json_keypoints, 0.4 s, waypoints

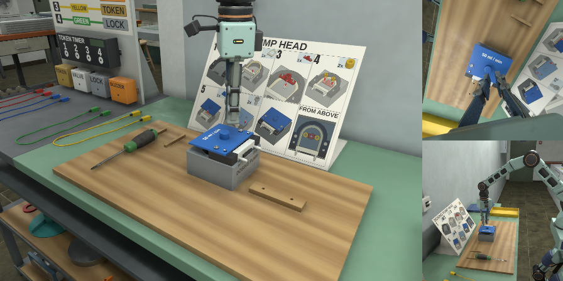R 582 -67 952, 0 0 -100, 78 63 0, 15. Base. Camera 65 -375 1191, 73 51 -45, 57 -82 0
{"arm": {"points": [581.4, -66.8, 1071.8, 567.9, -78.0, 951.8, 595.3, -55.7, 951.8]}, "base": [0.0, 0.0, 0.000]}

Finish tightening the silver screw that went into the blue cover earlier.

{"arm": {"points": [604.6, -67.2, 1058.5, 595.2, -82.1, 938.5, 615.9, -53.4, 938.5]}, "base": [-0.1, 0.2, 0.000]}
